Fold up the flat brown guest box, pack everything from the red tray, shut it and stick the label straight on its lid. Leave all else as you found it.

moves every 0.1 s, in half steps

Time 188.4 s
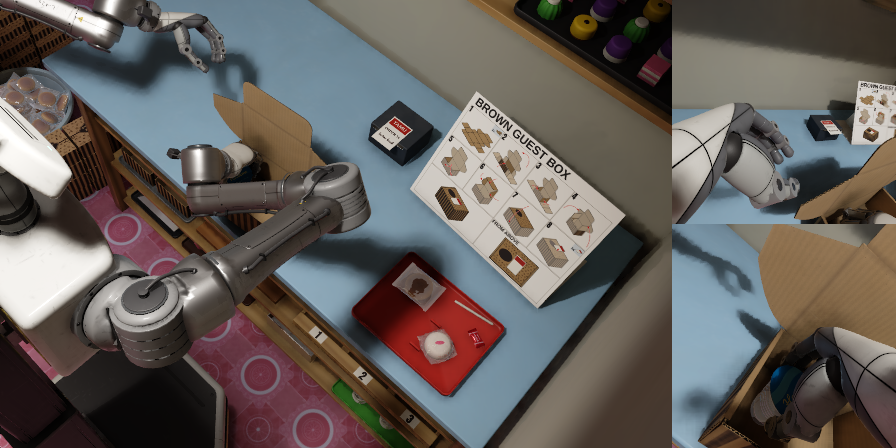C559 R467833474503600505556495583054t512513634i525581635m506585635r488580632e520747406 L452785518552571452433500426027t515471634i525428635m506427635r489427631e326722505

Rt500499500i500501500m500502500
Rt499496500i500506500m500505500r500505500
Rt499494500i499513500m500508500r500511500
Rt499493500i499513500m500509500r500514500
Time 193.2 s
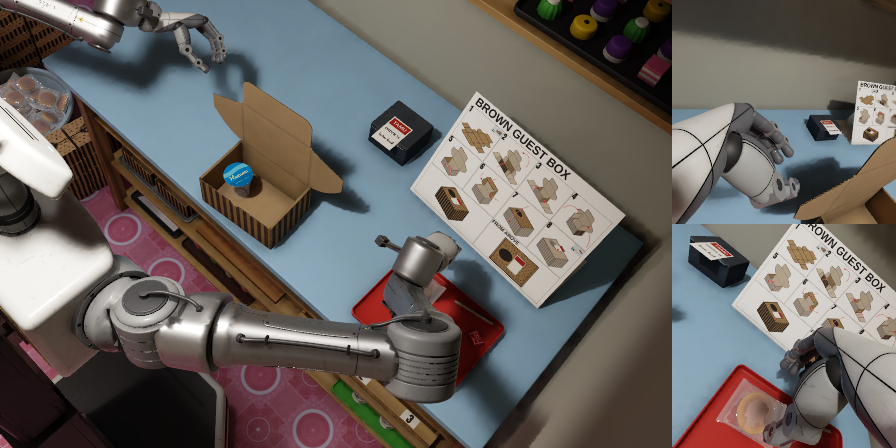C559 R574823415500600500566500575074t511506634i524596635m506596635r488596632e546719325 L452785518552571452433500426027t515471634i525428635m506427635r489427631e326722505

R496532498499500501500t500497500i500503500m500503500r500504500
R496566496t499496500i500504500m500504500
R497576497
R499566499500500500500t500499500
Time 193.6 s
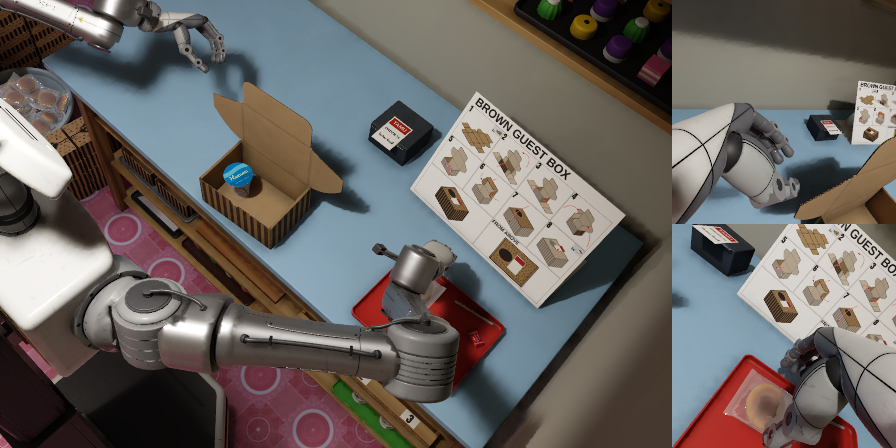C559 R574834415499600499566501575081t511502634i524599635m506599635r488600632e547728328 L452785518552571452433500426027t515471634i525428635m506427635r489427631e326722505

R497552497e504540519
R497542497e501534516
R497532497e501534510
R499522499
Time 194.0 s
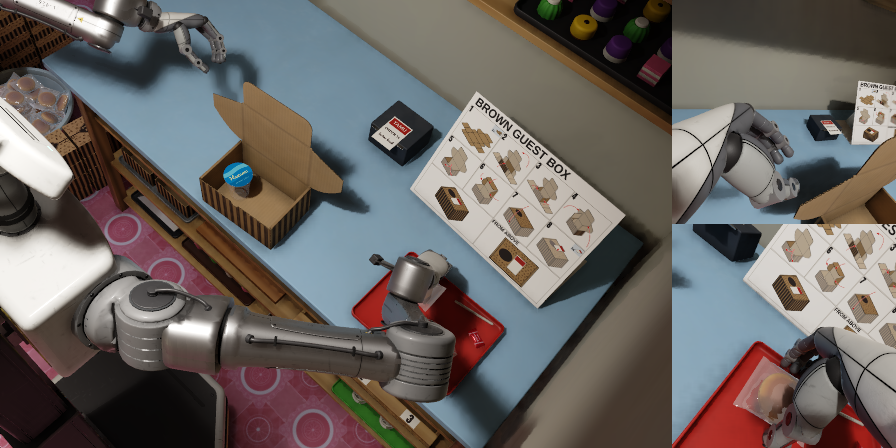C559 R574844415499600499566501575081t511502634i524600635m506600635r488600632e547735330 L452785518552571453433500426027t515471634i525428635m506427635r489427631e326722505

R500510497
hold
hold
Rt500501500i500498500m500498500r500499500
Rt501505500i500495500m500495500r500496500
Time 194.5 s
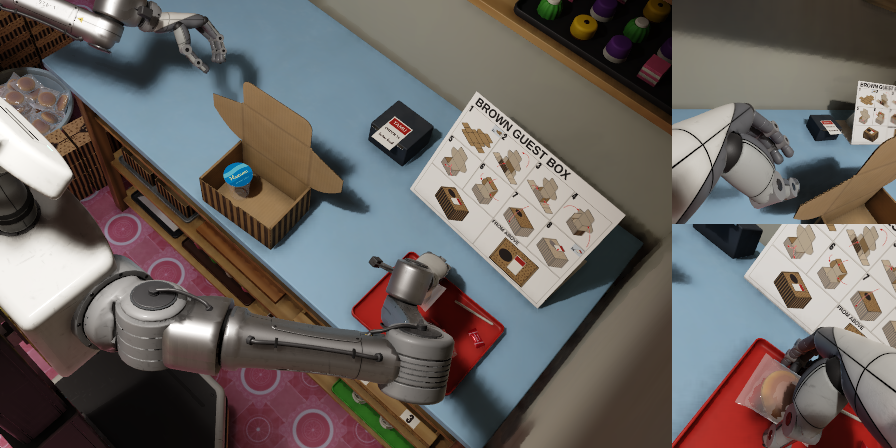C559 R574846415499600499566501575081t511502634i524599635m506600635r488600632e547737330 L452785518552571452433500426027t515471634i525428635m506427635r489427631e326722505

Rm500495500
Rt501505500i500495500m500495500r500496500
Rt501504500i500495500m500495500r500496500
Rt501505500i500495500m500495500r500496500
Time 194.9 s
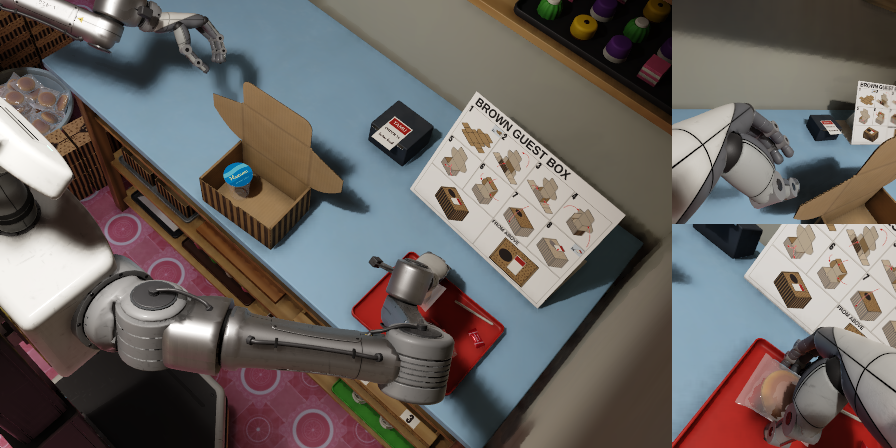C559 R574846415499600499566501575070t512507634i524594635m506593635r488595632e547737330 L452785518552571452433500426027t515471634i525428635m506427635r489427631e326722505

Rt500499500i500501500m500495500r500495500
Rt500499500i500501500m500495500r500495500
Rm500495500r500495500
Rm500495500r500495500
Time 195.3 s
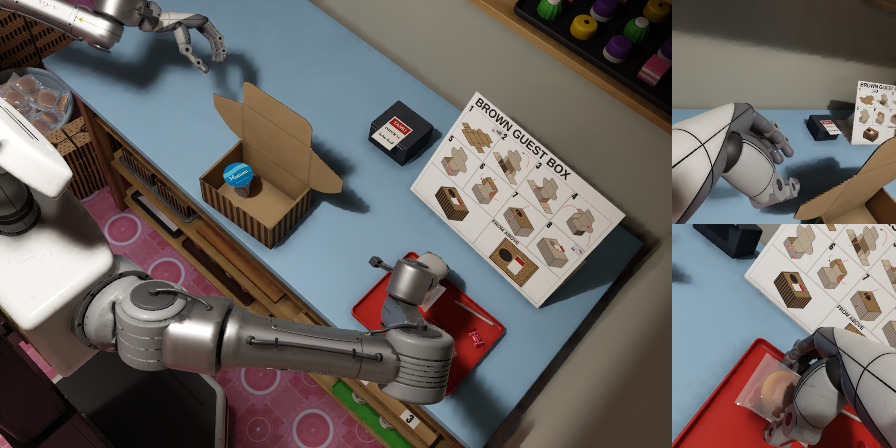C559 R574846415499600499566501575067t511507634i525594635m506587635r488589632e547737330 L452785518552571452433500426027t515471634i525428635m506427635r489427631e326722505

Rm500495500r500495500
Rm500495500r500495500
Rm500495500r500495500
Rm500495500r500494500
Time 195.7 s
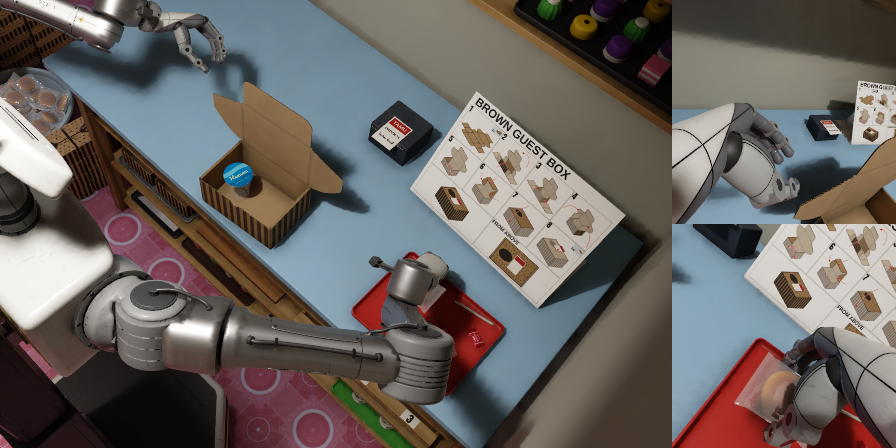C559 R574846415499600499566501575065t511506634i525594635m506581635r488583632e547737330 L452785518552571452433500426027t515471634i525428635m506427635r489427631e326722505

Rm500495500r500494500
Rm500495500r500494500
Rm500495500r500494499
Rm500494500r500494499
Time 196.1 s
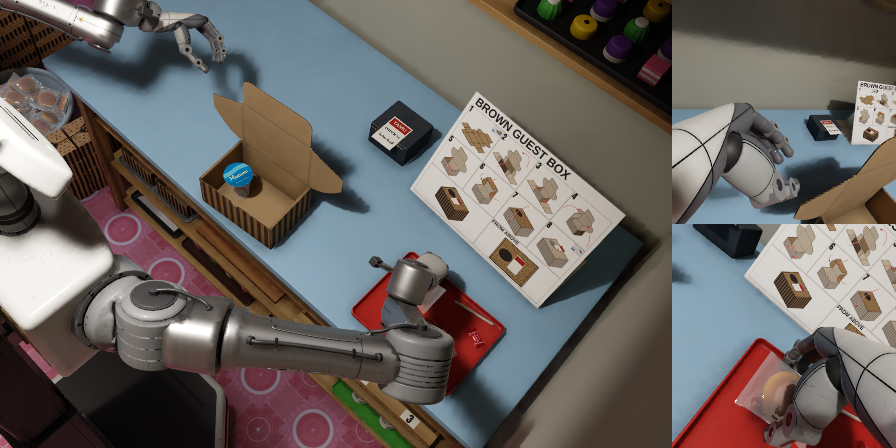C559 R574846415499600499566501575062t511506634i525594635m506575636r488576632e547737330 L452785518552571452433500426027t515471634i525428635m506427635r489427631e326722505

Rm500494500r500494500
Rm500494500
Rm500494500r500495500
Rm500494499r500494500
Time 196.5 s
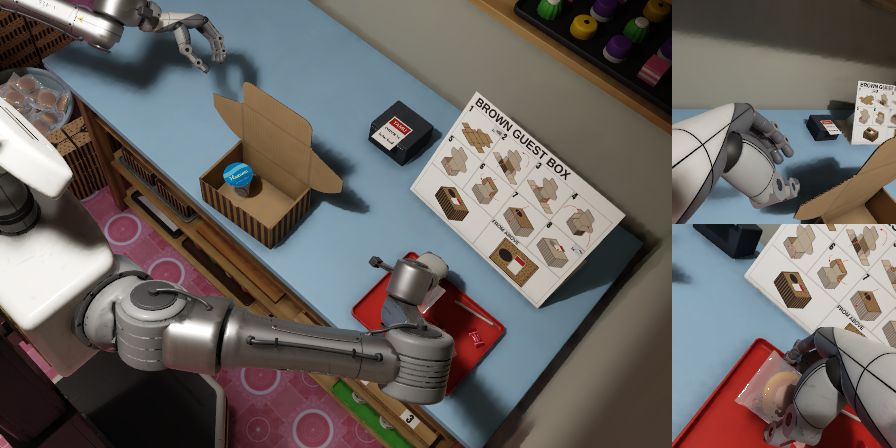C559 R574846415499600499566501575058t511506634i525594635m506568636r488570632e547737330 L452785518552571452433500426027t515471634i525428635m506427635r489427631e326722505

Rm500494499r500494500
Rt500503500m500499499r500498500
Rt501508500i500497500r500509500
Rt501513500i500495500m500499499
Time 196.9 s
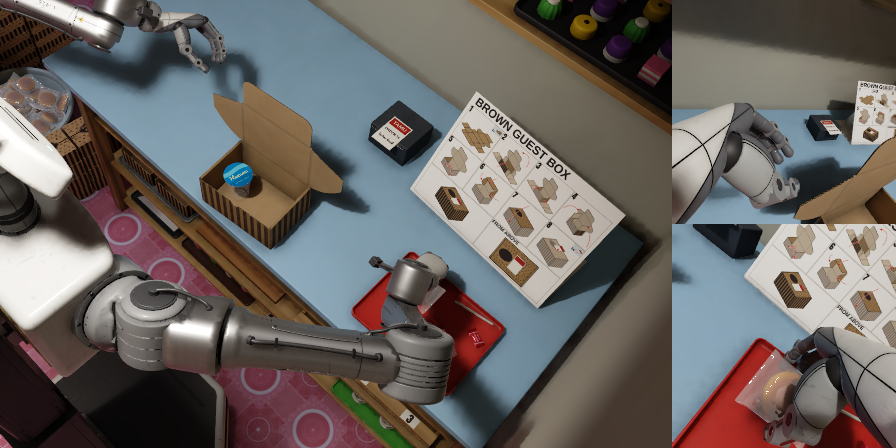C559 R574846415499600499566501575055t512508634i525593635m506566635r488567632e547737330 L452785518552571452433500426027t515471634i525428635m506427635r489427631e326722505

Rt501513500i500493500m500496499r500507500
Rt499508500
Rt500510499i500492500m500492499r500497500
Rt500509498i500492499m500491499r500494500
